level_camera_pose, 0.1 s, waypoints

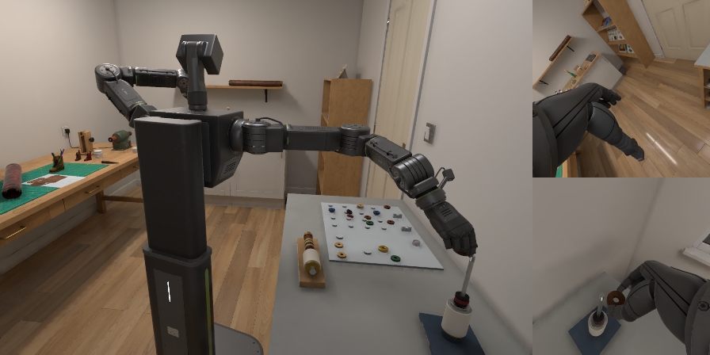R 448 358 595, 43 90 7, 15 0 -99, 16, tips 14 17 105, 13 55 105, 6 37 57, -8 35 50, -18 34 45. L -321 193 1497, 0 100 0, -38 0 -92, 81, tips 13 10 103, 18 -89 104, 3 -89 105, -11 -90 102, -24 -88 86. Base. Camera 626, 1 31 95, 100 -2 0
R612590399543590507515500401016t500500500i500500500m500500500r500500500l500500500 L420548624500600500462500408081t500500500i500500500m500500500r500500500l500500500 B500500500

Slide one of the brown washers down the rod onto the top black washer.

R613590399543590507515500401002t500507499i501495499m500499500r500499501 B501500499
